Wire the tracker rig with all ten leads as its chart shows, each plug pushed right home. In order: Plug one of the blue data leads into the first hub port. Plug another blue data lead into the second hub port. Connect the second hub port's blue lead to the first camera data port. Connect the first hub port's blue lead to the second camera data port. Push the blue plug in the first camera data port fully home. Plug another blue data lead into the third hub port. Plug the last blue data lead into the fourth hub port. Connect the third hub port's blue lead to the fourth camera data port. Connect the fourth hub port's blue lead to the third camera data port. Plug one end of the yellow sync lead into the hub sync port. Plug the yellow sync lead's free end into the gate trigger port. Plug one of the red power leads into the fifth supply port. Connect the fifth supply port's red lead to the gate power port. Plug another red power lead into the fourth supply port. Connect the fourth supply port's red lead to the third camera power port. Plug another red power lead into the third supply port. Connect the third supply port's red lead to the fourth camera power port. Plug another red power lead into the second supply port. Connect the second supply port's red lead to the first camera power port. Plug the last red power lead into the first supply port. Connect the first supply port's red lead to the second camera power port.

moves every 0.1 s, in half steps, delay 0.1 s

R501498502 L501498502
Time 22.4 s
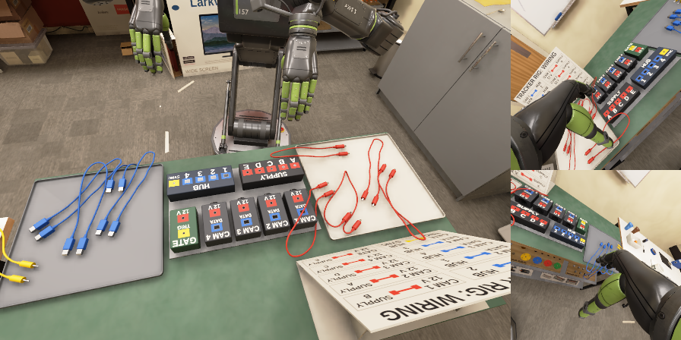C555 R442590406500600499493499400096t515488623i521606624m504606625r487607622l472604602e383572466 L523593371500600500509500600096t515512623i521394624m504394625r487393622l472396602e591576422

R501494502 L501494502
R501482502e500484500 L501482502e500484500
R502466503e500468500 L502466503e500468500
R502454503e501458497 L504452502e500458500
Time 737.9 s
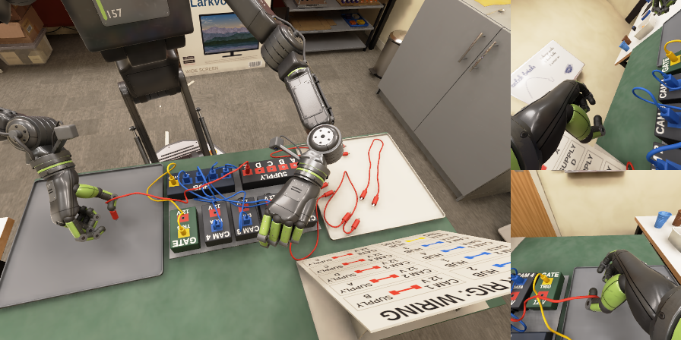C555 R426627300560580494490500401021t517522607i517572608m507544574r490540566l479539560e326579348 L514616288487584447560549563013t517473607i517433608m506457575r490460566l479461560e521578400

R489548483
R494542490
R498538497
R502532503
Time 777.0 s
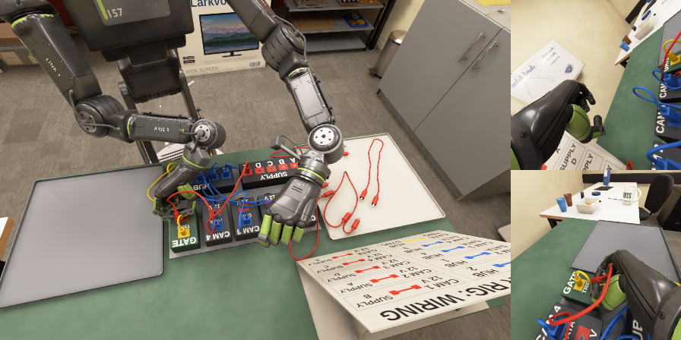C555 R459636308513579440402500479001t517535606i519558609m506545563r490543556l478542551e407608366 L514616289487584447560549563013t517473607i517433608m506457575r490460566l479461560e521578400

R497486502508488502500i503484490
R496486500511482503500
R496490500515478505500
R498492501518474506500e479496478
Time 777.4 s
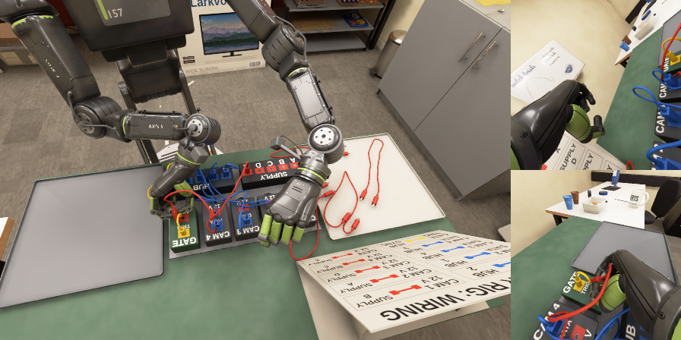C555 R459634309517583447405500469001t517535606i518558609m506545563r490543556l478542551e405609366 L514616289487584447560549563013t517473607i517433608m506457575r490460566l479461560e521578400

R500490500518472506500e477494474
R500490500517470508500e481492477
R500490500517472508500e481488474
R498492501518472510500e484488474
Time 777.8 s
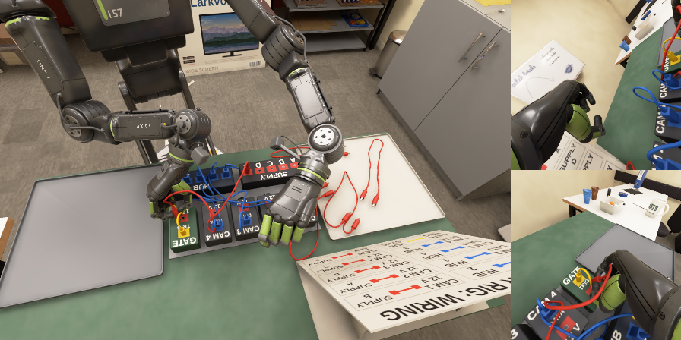C555 R460633309522591464415500447001t517535606i518558609m506545563r490543556l478542551e399607359 L514616289487584447560549563013t517473607i517433608m506457575r490460566l479461560e521578400

R498494501519472512500e489488479
R497496499517474513500
R497496499517476513500
R498496501517476516500
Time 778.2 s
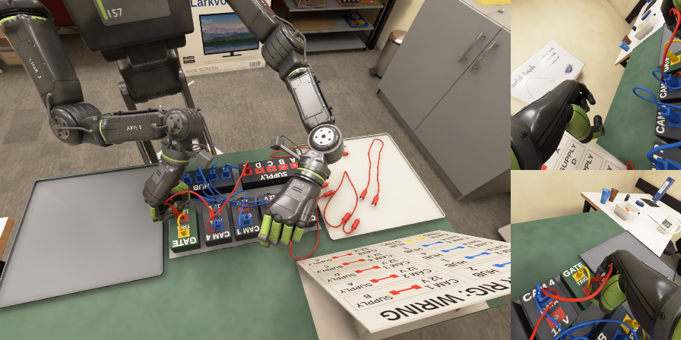C555 R460632310519596479426500433001t517535606i518558609m506545563r490543556l478542551e397606356 L514616289487584447560549563013t517473607i517433608m506457575r490460566l479461560e521578400

R498498501517474516500
R498498501515474517500
R497498499513476518500
R498498501512478516500
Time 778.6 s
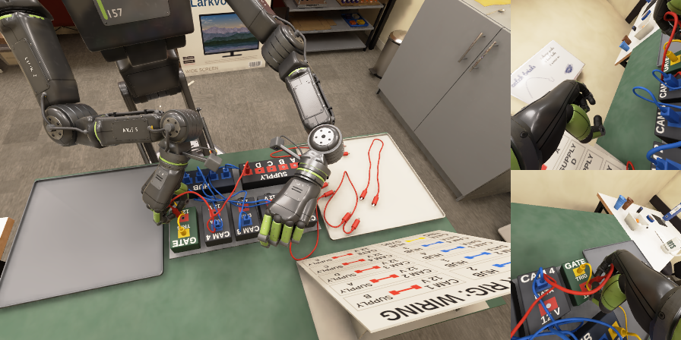C555 R459633310507600495442500419001t517535606i518558609m506545563r490543556l478542551e398602352 L514616289487584447560549563013t517473607i517433608m506457575r490460566l479461560e521578400

R498498501510482513500
R498498501505488509500
hold
hold
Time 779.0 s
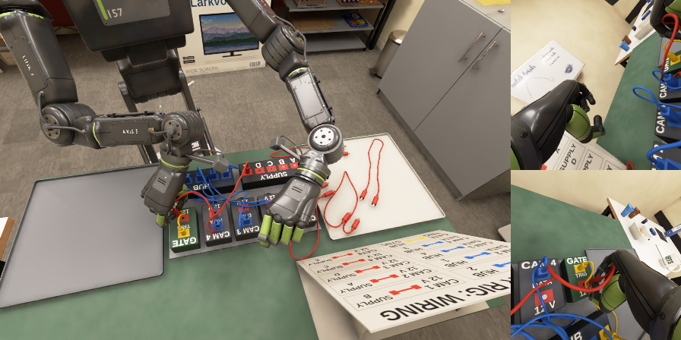C555 R459633310500600500450500413001t517535606i518558609m506545563r490543556l478542551e398601351 L514616289487584447560549563013t517473607i517433608m506457575r490460566l479461560e521578400

R498500501
R500504500501500497500
R501506502500500496500
R502508503500500496500
R504506502
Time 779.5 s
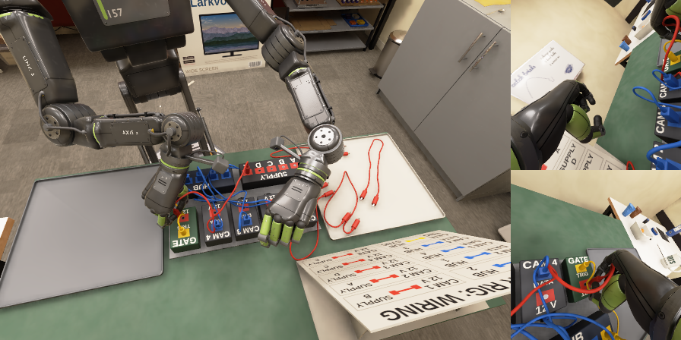C555 R459634310502600500450501413001t517535606i518558609m506545563r490543556l478542551e398601351 L514616289487584447560549563013t517473607i517433608m506457575r490460566l479461560e521578400

R504504502499500498500
R504500502
R502500503
R501498502
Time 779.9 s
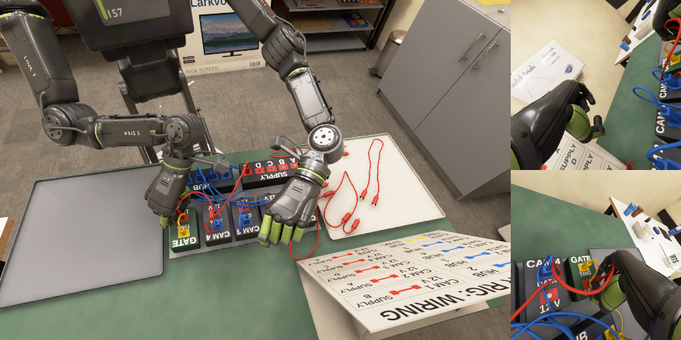C555 R461635311503600499450501413001t517535606i518558609m506545563r490543556l478542551e398602352 L514616289487584447560549563013t517473607i517433608m506457575r490460566l479461560e521578400

hold
hold
R499500503
hold
R499504503
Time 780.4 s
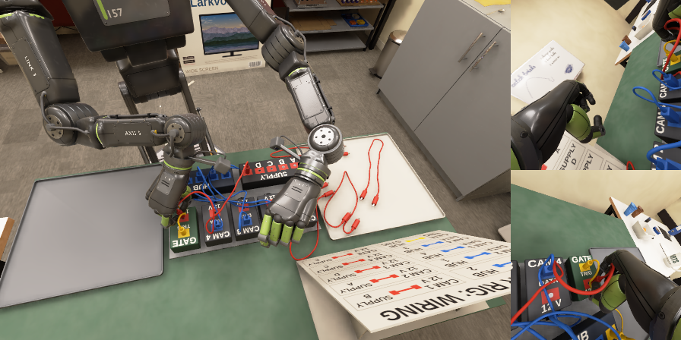C555 R461635311503600499450501413001t517535606i518558609m506545563r490543556l478542551e399602352 L514616289487584447560549563013t517473607i517433608m506457575r490460566l479461560e521578400

R498504501
R498504501
R498502501
hold
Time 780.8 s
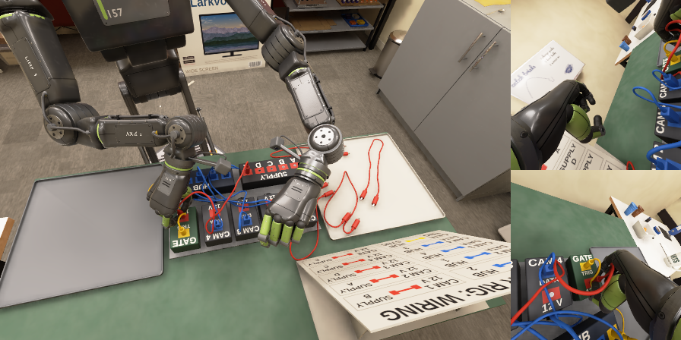C555 R461636311503600499450501413001t517535606i518558609m506545563r490543556l478542551e399602352 L514616289487584447560549563013t517473607i517433608m506457575r490460566l479461560e521578400

hold
R499502503
hold
R499502506
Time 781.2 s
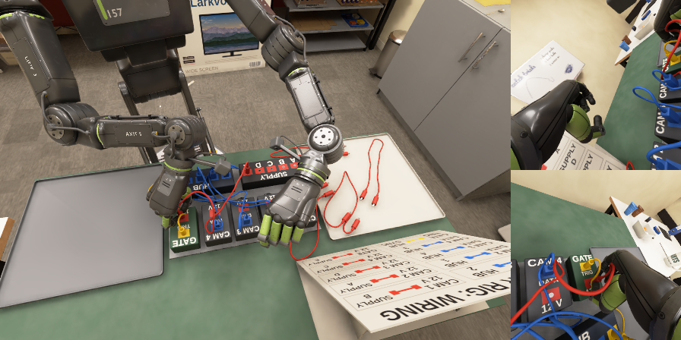C555 R461636311503600499450501414001t517535606i518558609m506545563r490543556l478542551e399602352 L514616289487584447560549563013t517473607i517433608m506457575r490460566l479461560e521578400

hold
hold
R500502504
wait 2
Rt503522487i505478484
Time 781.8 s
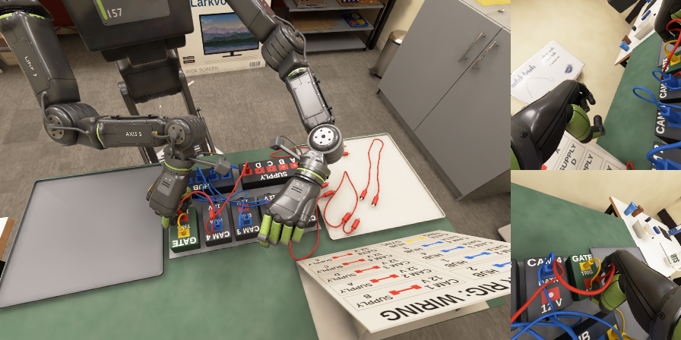C555 R461636311503600499450501414001t517535606i518558609m506545563r490543556l478542551e398602352 L514616289487584447560549563013t517473607i517433608m506457575r490460566l479461560e521578400

Rt504523486i506477483
R501506506t504523485i506477482
R503508508t504523485
hold
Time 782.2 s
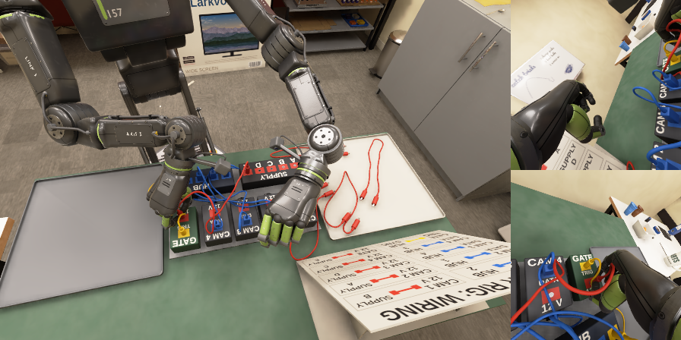C555 R461637311503600499450500414001t517535606i518558609m506545563r490543556l478542551e399602353 L514616289487584447560549563013t517473607i517433608m506457575r490460566l479461560e521578400

hold
Rt505527481i507473478
Rt505528480i507473477
R503510508
R504512510
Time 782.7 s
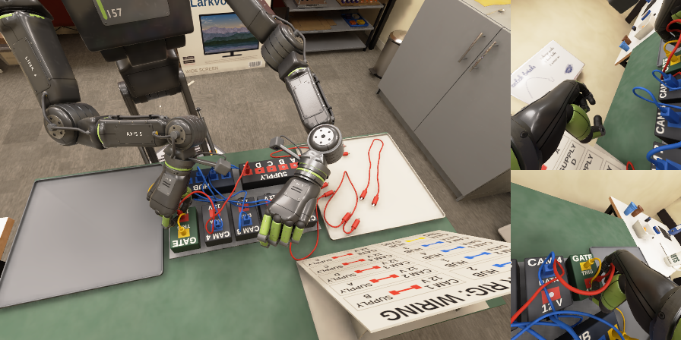C555 R461637311503600499450500414000t517536606i518559609m506545563r490543556l478542551e399602353 L514616289487584447560549563013t517473607i517433608m506457575r490460566l479461560e521578400

R503512508
hold
hold
R501512506
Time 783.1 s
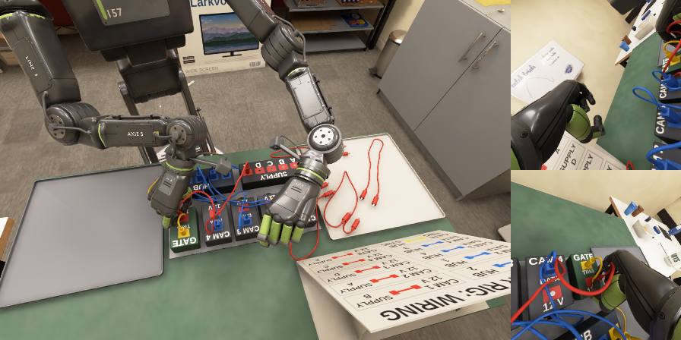C555 R461637311503600499450500414000t517538605i518560609m506545563r490543556l478542551e399602353 L514616289487584447560549563013t517473607i517433608m506457575r490460566l479461560e521578400

R501514506
R503514508
R503516508
hold
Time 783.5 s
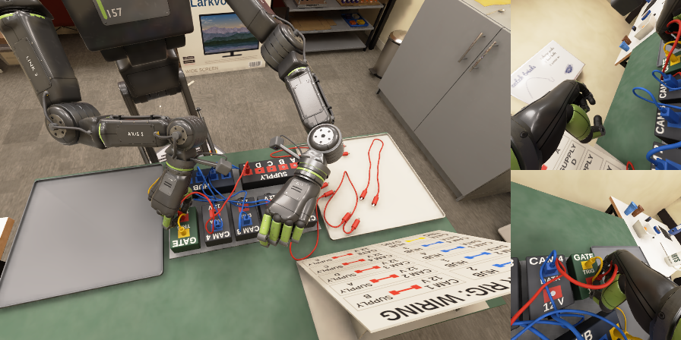C555 R462638311503600498450500414000t517539604i518561609m506545563r490543556l478542551e399602353 L514616289487584447560549563013t517473607i517433608m506457575r490460566l479461560e521578400

hold
hold
R499510506
hold
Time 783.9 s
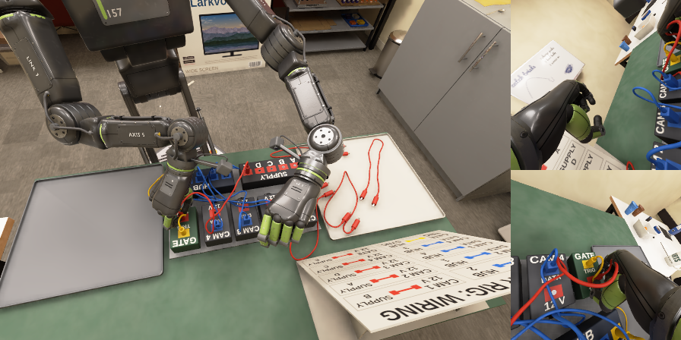C555 R462638311503600499450500414000t517539604i518562609m506545563r490543556l478542551e399603353 L514616289487584447560549563013t517473607i517433608m506457575r490460566l479461560e521578400

R499508506
R500510507
R500512507
R498514508
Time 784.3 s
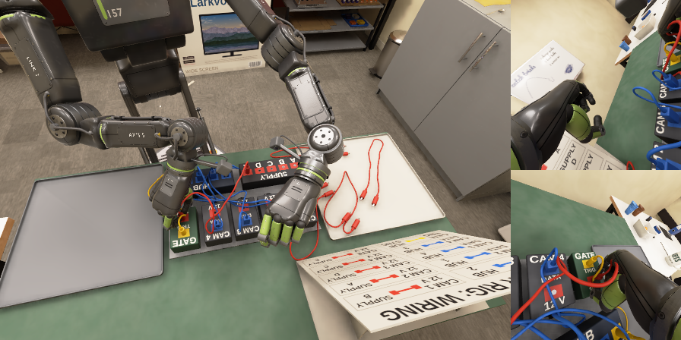C555 R462639311503600498450500414000t517539604i518562609m506545563r490543556l478542551e399603353 L514616289487584447560549563013t517473607i517433608m506457575r490460566l479461560e521578400

hold
hold
R498502504e499496494
R498492501500500500500
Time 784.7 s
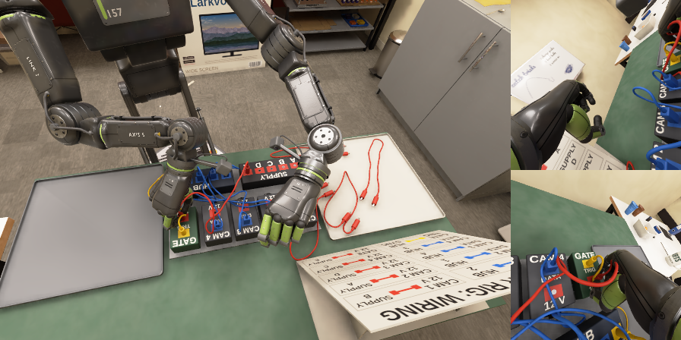C555 R462639312503600499450500413000t517539604i518562609m506545563r490543556l478542551e399603353 L514616289487584447560549563013t517473607i517433608m506457575r490460566l479461560e521578400

R498490501
Rt505523483i507470478l500500499
R498492501
Rt505524481i508469476
Rt505524481
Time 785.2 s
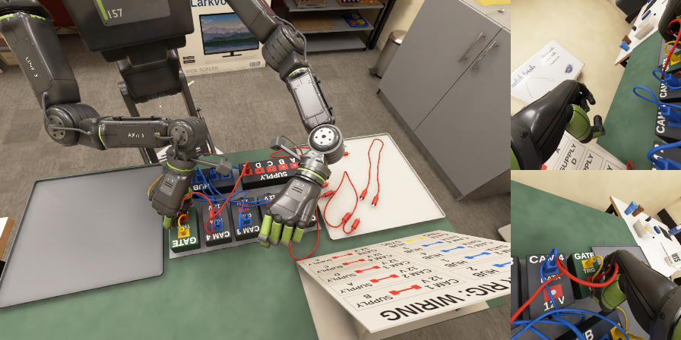C555 R461638311503600498450500414000t517539605i518561609m506545563r490543556l478542551e398603353 L514616288487584447560549563013t517473607i517433608m506457575r490460566l479461560e521578400

R498496501t504517489i506476484m500500503r500499502l500499501
R498500501t502503498i502491494m500498507r500499504l501499503
R493498504t501491501i500503498m500500508r500496507l501498507
R489494509t500489502i499506498m500500506r500498508l501499505
R481488512t500489502i499507499m500500505
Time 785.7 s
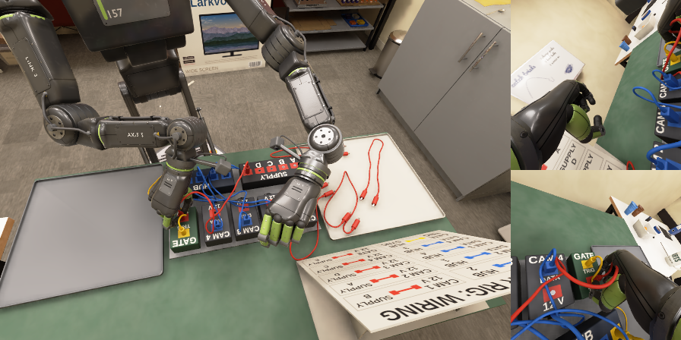C555 R461638312504600498450500414000t518536606i518560608m506543569r490541560l478540554e398603353 L514616289487584447560549563013t517473607i517433608m506457575r490460566l479461560e521578400

R476480515t500495500l500500502e477496486
R479470515499500498500t500499499i500500501m500500502e466448437
R480462513t500501499m500500501r500500501l500500502e463402403
R473454510501502502500t500501500e470390410
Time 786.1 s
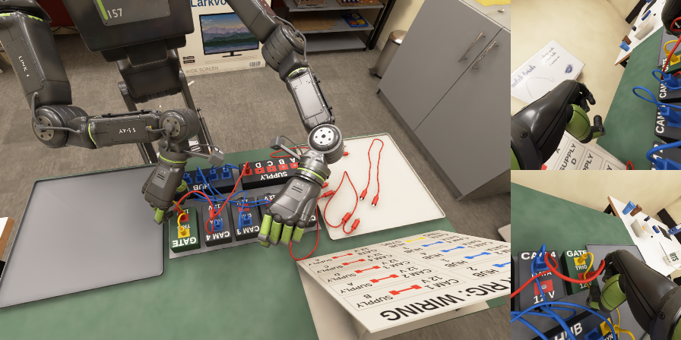C555 R458634315505600497450500413013t518527607i517567607m506543573r490540565l478540558e393599347 L514616289487584447560549563013t517473607i517433608m506457575r490460566l479461560e521578400

R474444511e481396432
R480440510l501499501e488410451
R486452508503500501500e493434469
R491470505e498462485
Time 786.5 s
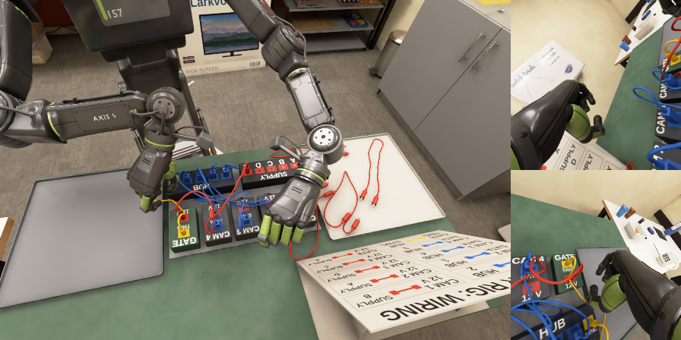C555 R453624316504600497450499414012t518528607i517566608m506543574r490540566l479539559e388577331 L514616288487584447560549563013t517473607i517433608m506457575r490460566l479461560e521578400

Re500480493
hold
hold
hold
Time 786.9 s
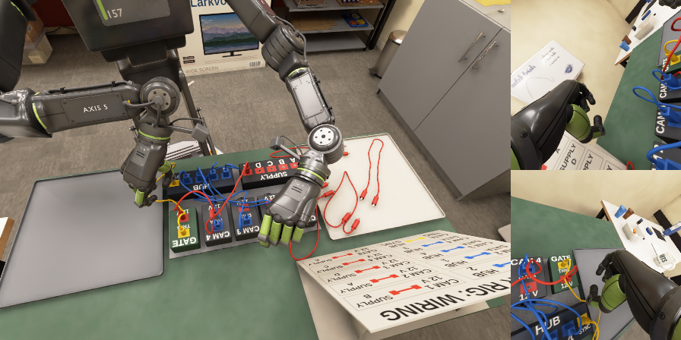C555 R452620317504600498450500413011t518528607i517566608m506543574r490540566l479539560e387572329 L514616288487584447560549563013t517473607i517433608m506457575r490460566l479461560e521578400

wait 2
R499496503
hold
R499498503
hold
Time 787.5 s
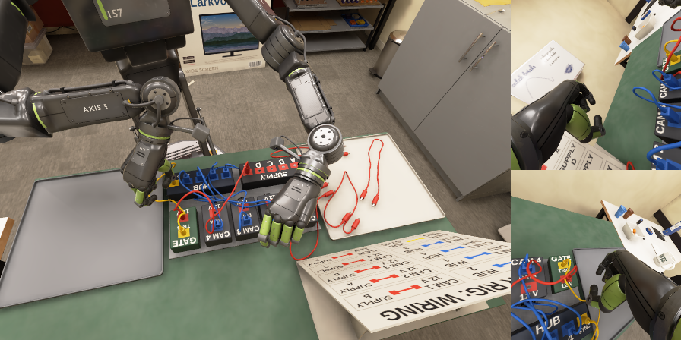C555 R452620317504600498450500413011t518528607i517566608m506543574r490540566l479539560e387572329 L514616289487584447560549563013t517473607i517433608m506457575r490460566l479461560e521578400

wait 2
Rt500498504i499503505
Rt500489513i497514514
Rt502473517i498529516
Rt500465512i499533509
Rt498472504i501521502
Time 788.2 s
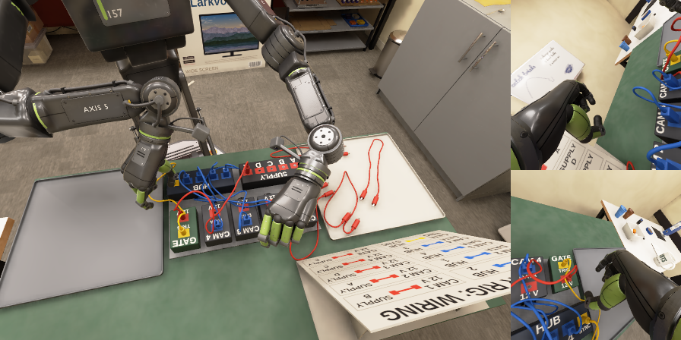C555 R452620317504600498450500413041t519510622i514588625m506543574r490540566l479539560e387572329 L514616289487584447560549563013t517473607i517433608m506457575r490460566l479461560e521578400

Rt497486499i501511498
Rt497494499i500505499
hold
Rt500500501i500499501
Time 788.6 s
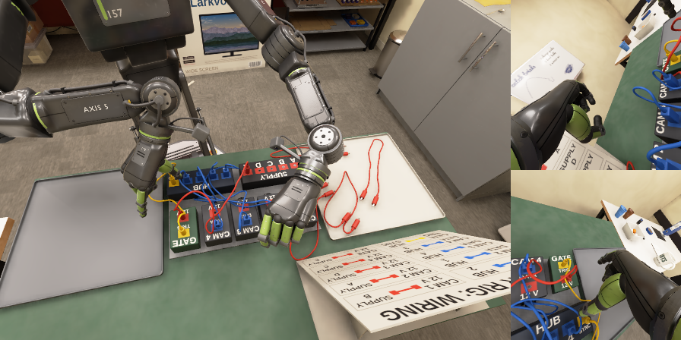C555 R452620317504600498450500413072t515488623i515606623m506543574r490540566l479539560e387572329 L514616289487584447560549563013t517473607i517433608m506457575r490460566l479461560e521578400

R502498499498500497500t500510501i500489502
R510500494495500491500t500508502i500495502e499494498
R519502488491500482500t500507501i500493501e498490497
R529504487486500473500i500495500e493494497
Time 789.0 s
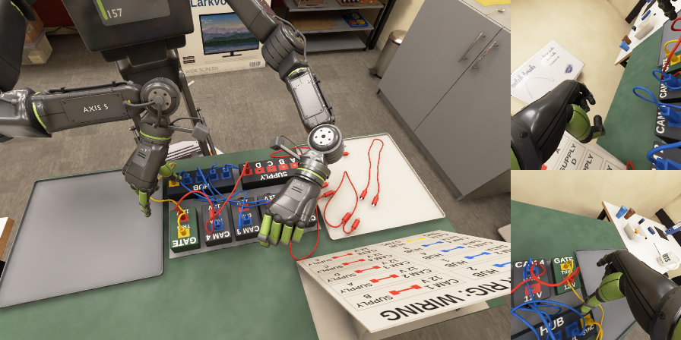C555 R455620315511599494450500413061t515496625i515600626m506543574r490540566l479539560e387571329 L514616288487584447560549563013t517473607i517433608m506457575r490460566l479461560e521578400

R534508491484500470500i500497500
R537510496483500468500
R547512504483502468500t500500499i500499499
R563514510483502468500t500503500
